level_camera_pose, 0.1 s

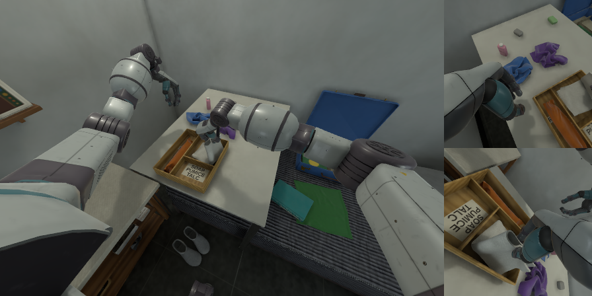R -58 559 547, 21 95 25, -92 11 39, 0, tips 22 45 154, 29 67 155, 5 62 154. L -283 470 760, 7 85 -52, -49 -42 -76, 22, tips 21 -37 153, 30 -79 155, 6 -80 154. Base. Head 22 49. Camera 689, 0 75 66, 100 0 0
R486640387521595525408511539000t500500500i500500500m500500500 L429617440507585448451458424022t500500500i500500500m500500500 B500500500 E500500

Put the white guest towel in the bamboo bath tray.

R482642388525594523409515539000t503534486i500478490m501491495 Lt500501500
